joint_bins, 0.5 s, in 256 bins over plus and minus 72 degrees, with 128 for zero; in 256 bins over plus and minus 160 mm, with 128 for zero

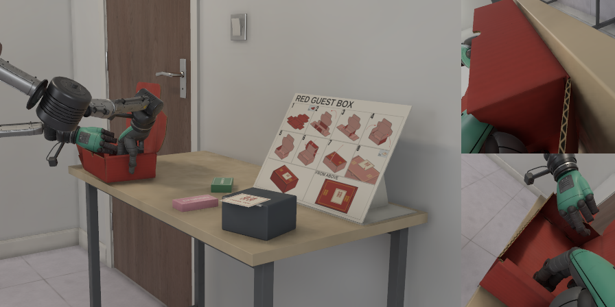R joints 59 31 -58 72 88 -69 -61, 543 -89 790, 0 0 -100, 5 100 0, 18, tips 15 30 124, 23 64 124, 5 63 124, -11 50 64, -21 42 51. L joints 17 21 -18 88 79 -29 -136, 614 122 799, 94 -4 -33, 3 100 -3, 0, tips 15 -40 124, 17 -52 126, 7 -52 124, -10 -43 56, -22 -41 51. Torso joints 243. Base. Camera -214 -1623 1146, 58 80 -18, 81 -59 1

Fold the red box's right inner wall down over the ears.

125 129 133 127 135 129 121 15 130 139 124 127 126 128 128 126 128 129 123 129 128 127 131 128 128 128 128 128 128 128 0 128 128 128 128 128 128 128 128 128 128 128 128 128 128 128 128 128 128 128
